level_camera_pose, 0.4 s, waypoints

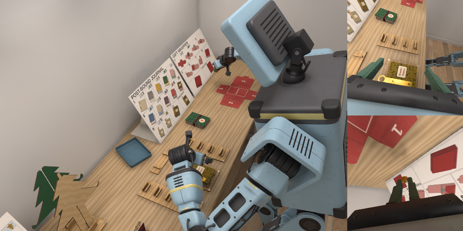R 206 950 1588, -29 77 56, -89 0 -46, 16. L 37 924 835, 33 72 61, 88 -1 -47, 110. Base. Camera 1056, -5 64 77, 100 7 0
R551737647471577556411500454016 L509731459533572561588499453110 B500500500

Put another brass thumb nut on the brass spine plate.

R551737647471577556411500454000 B500567500
